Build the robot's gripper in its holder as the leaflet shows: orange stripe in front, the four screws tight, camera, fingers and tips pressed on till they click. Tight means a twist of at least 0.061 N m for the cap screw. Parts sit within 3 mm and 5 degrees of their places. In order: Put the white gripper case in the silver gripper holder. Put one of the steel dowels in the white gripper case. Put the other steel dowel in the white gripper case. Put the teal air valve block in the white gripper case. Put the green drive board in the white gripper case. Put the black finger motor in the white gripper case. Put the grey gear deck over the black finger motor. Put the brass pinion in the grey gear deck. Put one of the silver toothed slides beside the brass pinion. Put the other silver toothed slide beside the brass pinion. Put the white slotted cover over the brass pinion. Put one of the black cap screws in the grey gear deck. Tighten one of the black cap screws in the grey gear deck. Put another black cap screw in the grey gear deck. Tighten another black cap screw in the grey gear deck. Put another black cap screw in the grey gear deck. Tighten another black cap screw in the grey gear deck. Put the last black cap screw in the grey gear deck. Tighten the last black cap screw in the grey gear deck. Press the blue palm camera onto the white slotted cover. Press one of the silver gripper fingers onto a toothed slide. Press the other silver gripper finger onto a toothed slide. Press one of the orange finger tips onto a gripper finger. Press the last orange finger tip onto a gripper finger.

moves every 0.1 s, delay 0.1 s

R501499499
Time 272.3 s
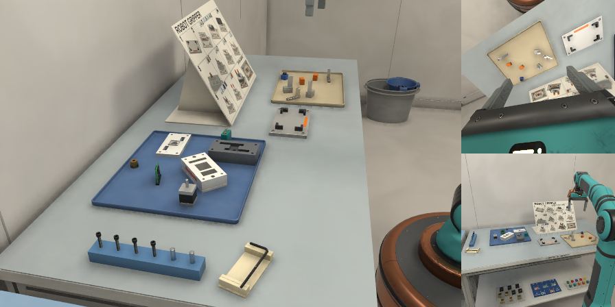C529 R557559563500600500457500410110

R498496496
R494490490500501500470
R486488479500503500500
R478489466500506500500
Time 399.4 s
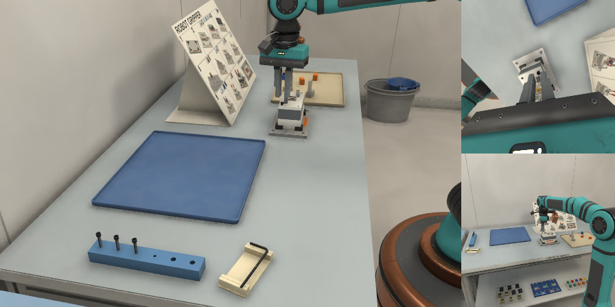C529 R530600504501600499405501530012

R501498500500434501500
R501498500500434501500
R501499500500434500500
R501499500500434501500
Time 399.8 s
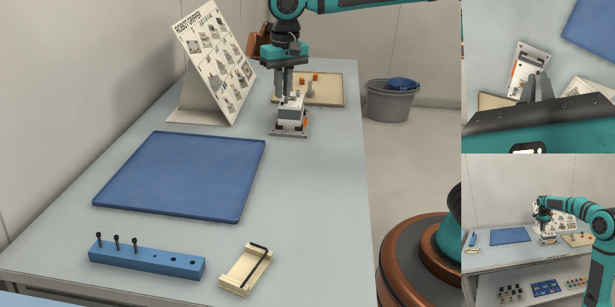C529 R530600504500600500412500452012

R502499500500434501500
R501499500500434501500
R502499500500434500500
R501499501500434500500
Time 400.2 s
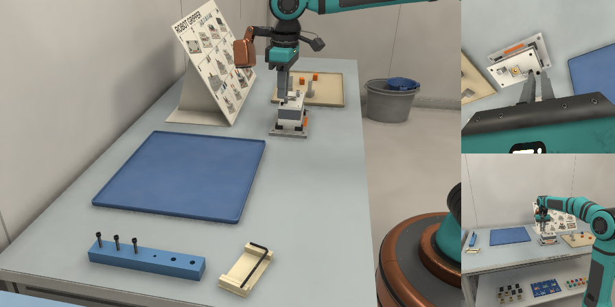C529 R530600504500600500474500403012

R501499501500434500500
R501498501500434500500
R501498500500434500500
R501499500500434500500
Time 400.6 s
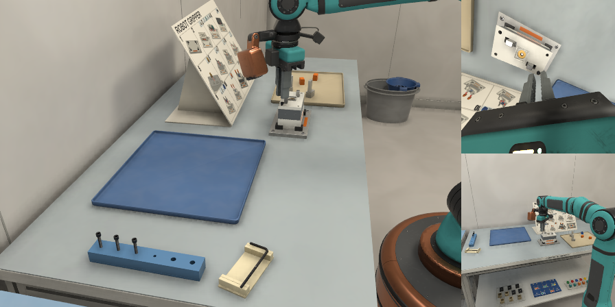C529 R530600505500600500552500415012

R501499500500434500500
R501499500500434500500
R501500500500441500500
R501505500500461500500
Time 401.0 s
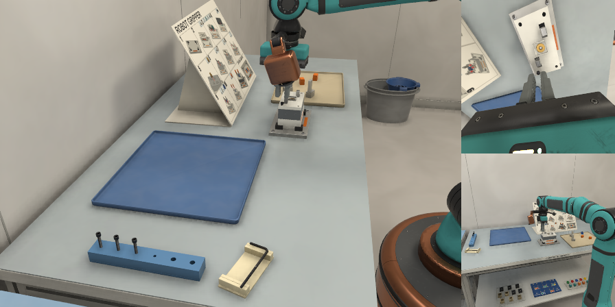C529 R530600504500600500598500478012

R502509500
R502512500
R501510500
R501506500
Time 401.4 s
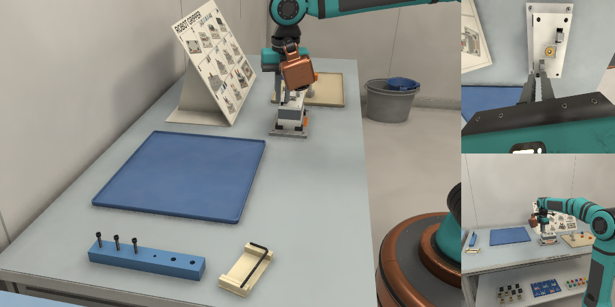C529 R530603504500600500600500503012

R501502500500500500488
hold
hold
hold
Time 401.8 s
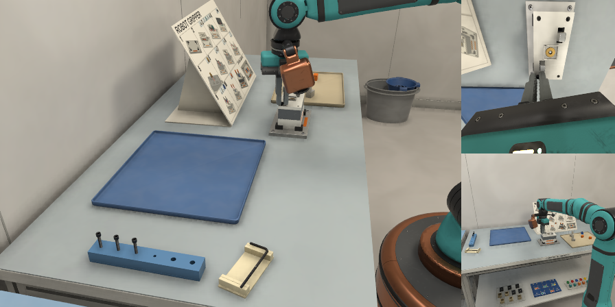C529 R530605504500600500600500503007

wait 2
R501499500499523500500
R501499500499545500500
R501499500499562500500
R501499500500565500500
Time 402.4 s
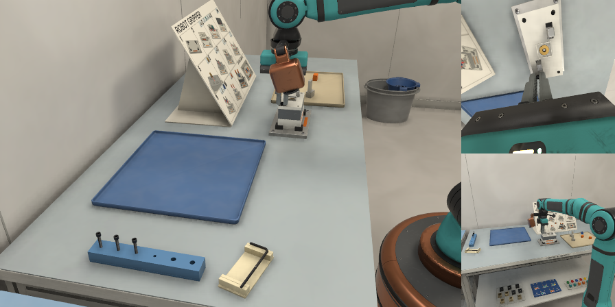C529 R530605504500600500596500471007

R501499500500566500500
R501499500500566500500
R501499500500566500500
R501499500500566500500
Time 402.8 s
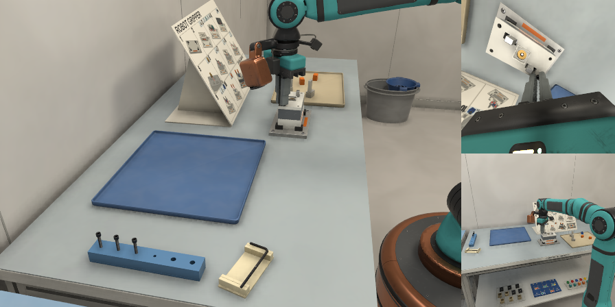C529 R530605504500600500545500411007

R501499500500566500500
R501499500500566500500
R501499500500565500500
R501499500500565500500
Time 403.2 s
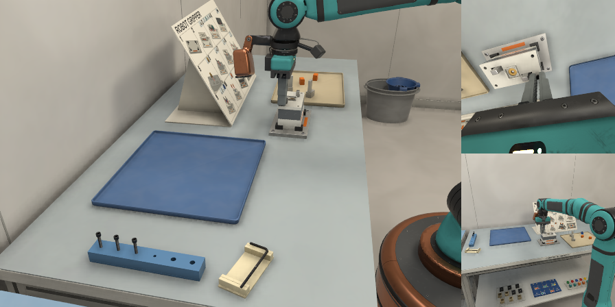C529 R530605504500600499476499403007

R501499500500566500500
R501499500500566500500
R501499500500566500500
R501499500500566500500
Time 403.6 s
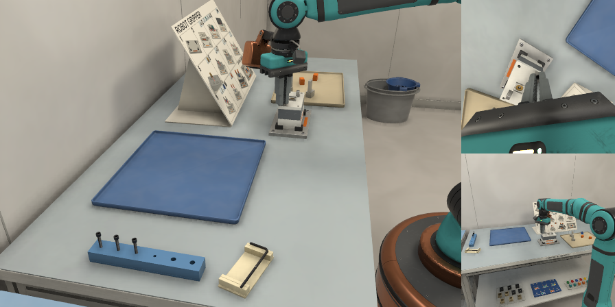C529 R530605504500600499409499458007

R501499500500566500500
R501499500500566500500
R501499500500566500500
R501499500500566500500
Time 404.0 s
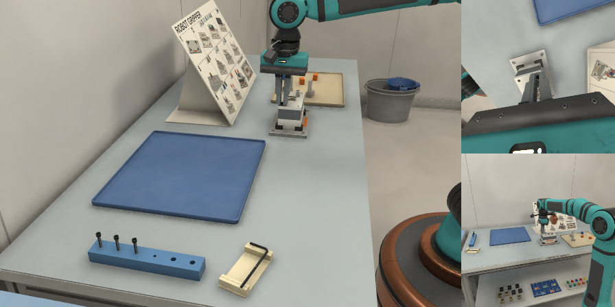C529 R530605504499600500407499537007

R501499500499566500500
R501499500499562500514
R501499500499543500505
R501499500500522499500
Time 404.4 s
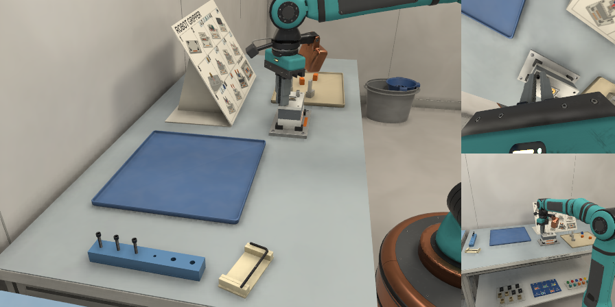C529 R530605504499600500460500592020

hold
R501497500
R501491500
R502485500500496501500
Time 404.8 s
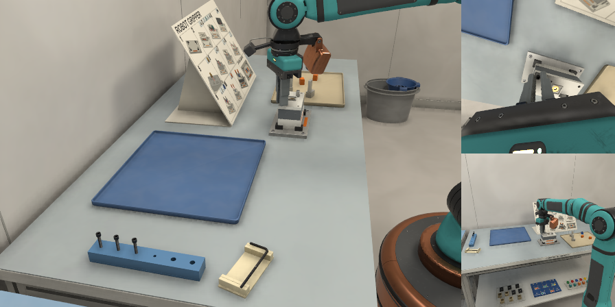C529 R530605504500600500471500596012

R502485500500477501500
R501488501500456501500
R501494501500440500500
R501497500500435500500
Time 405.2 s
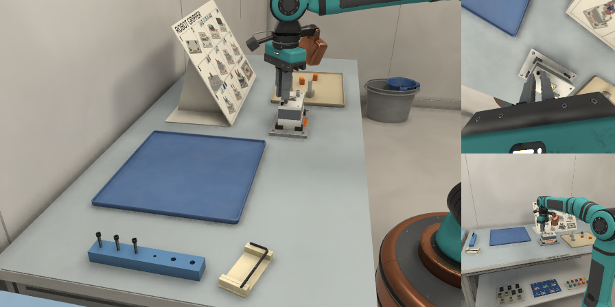C529 R530601504499600500442500581012

R501498500500434500500
R501498500500434500500
R501499500500434500500
R502499500500434501500
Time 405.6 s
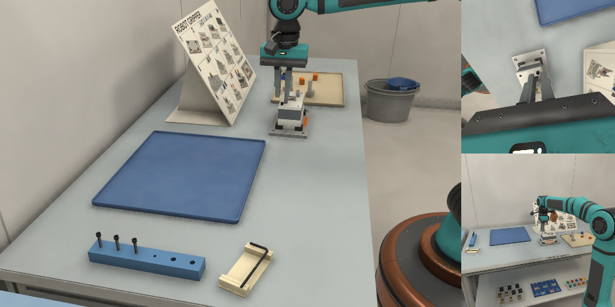C529 R530600504500600500401500514012

R502499500500434501500
R502498500500434501500
R501499500501434501500
R501499500500434501500
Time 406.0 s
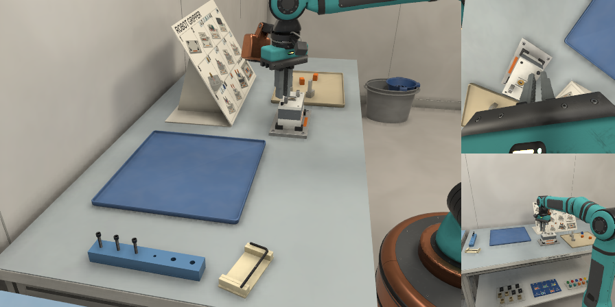C529 R530600504500600500421500438012

R501499501500434500500
R501499501500434500500
R501499501500434500500
R501498500500434501500
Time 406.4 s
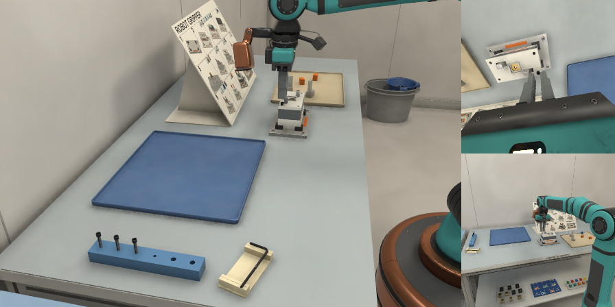C529 R530600505500600500490500400012

R502498500500434500500
R501499500500434500500
R501499500500435500500
R501499500500435500500
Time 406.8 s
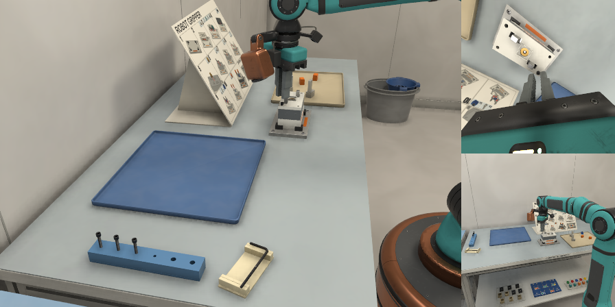C529 R530600504500600500565500424012

R501498500500434500500
R501500500500437500500
R501504500500456500500
R501509500
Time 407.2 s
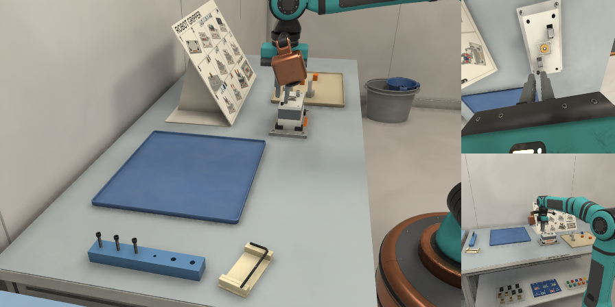C529 R530600504499600500599501484012

R502511500
R501511500
R501507501
R501503501500500500488
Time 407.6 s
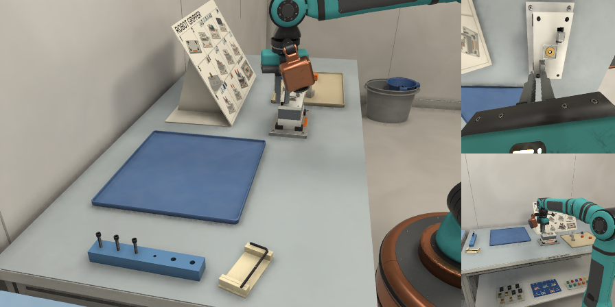C529 R530604504500600500600500502012

hold
hold
hold
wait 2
R501498500500522500500
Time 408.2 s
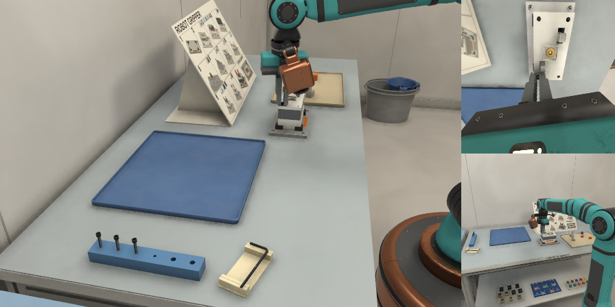C529 R530605505500600500600500503007

R501498500500545500500
R501498500499562500500
R501498500499565500500
R501498500500566501500
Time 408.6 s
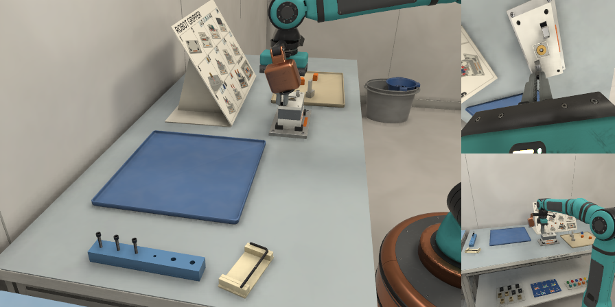C529 R530605505500600500592500461007

R501499500500566501500
R501499500500566501500
R501498500500566500500
R501498500500566500500
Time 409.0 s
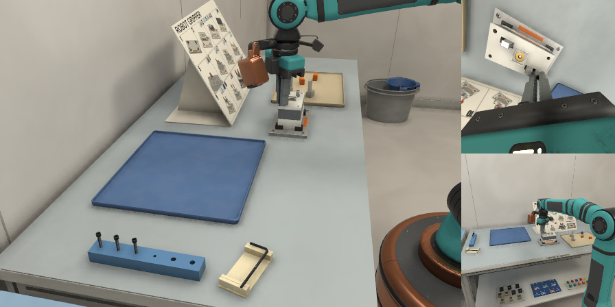C529 R530605504500600499536499407007

R501498500500566500500
R501499500500566500500
R501498500500566500500
R501498501500566500500
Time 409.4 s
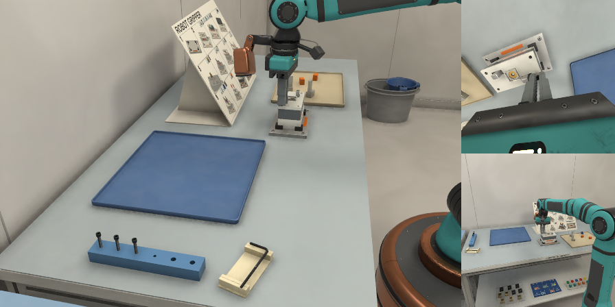C529 R530605504500600499467499406007

R501498501500566500500
R501498501500566500500
R501499500500565499500
R501499500500565499500
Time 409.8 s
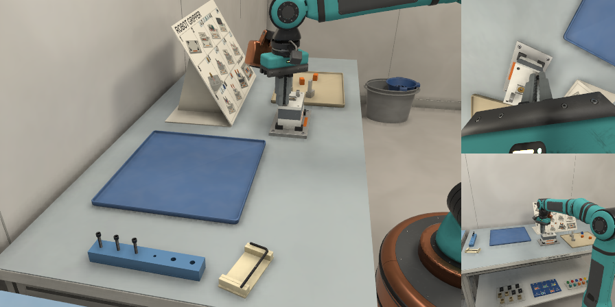C529 R530605504499600499405499468007

R501499500500566499500
R501498500500566500500
R501498500500566500500
R501499500500566499500
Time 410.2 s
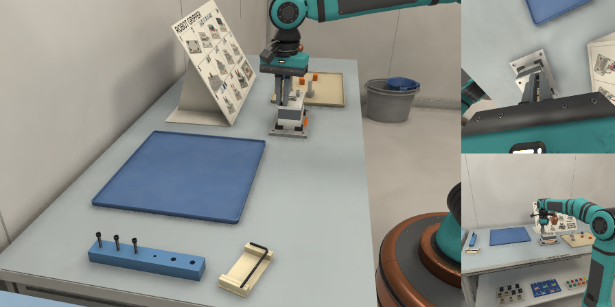C529 R530605504499600500407499537007

R501499500499562499515
R501498500499544500505
hold
R502499501500506500500
